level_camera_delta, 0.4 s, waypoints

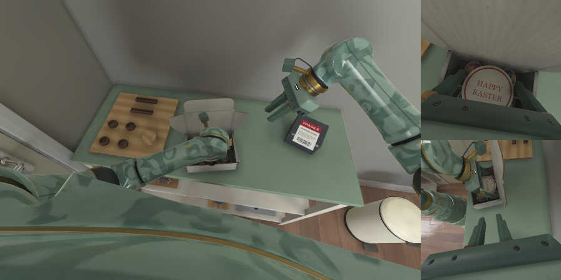R 181 436 343, -52 85 -3, -7 -1 100, 24. L -2 605 335, -4 87 49, 100 0 8, 110. Base. Head 15 60. Camera 665, 0 87 50, 100 0 0

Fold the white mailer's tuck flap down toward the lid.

L491446477494486468500
